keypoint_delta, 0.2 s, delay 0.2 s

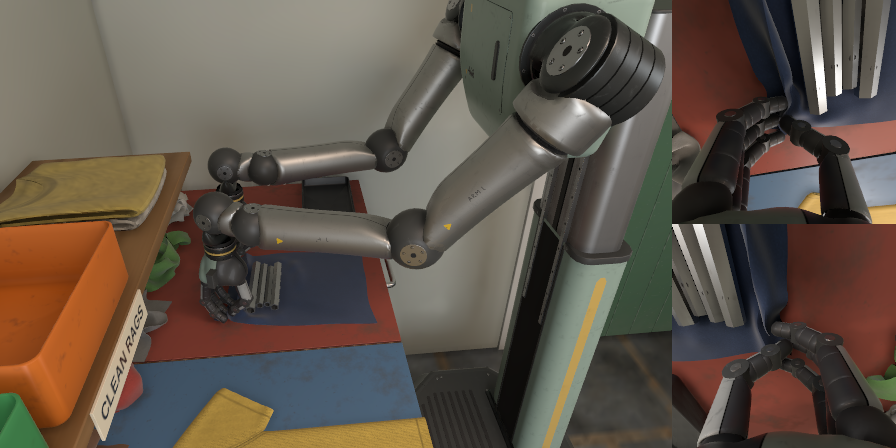R -252 692 946, -4 100 0, -100 -4 -7, 0, tips 0 0 140, 23 -4 141, 0 16 148, -23 -5 141. L -234 694 758, -2 100 0, 96 2 -28, 0, tips 0 4 141, 23 -5 144, 0 -12 146, -23 -4 143. Base. Camera 1511, -1 54 84, 100 3 0

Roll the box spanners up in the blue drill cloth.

R521484501477500499478496499t500515490i500498499m500477491r500500500 L520486499480500496471496497t500492496i500501500m500509497r500501500 B500500500
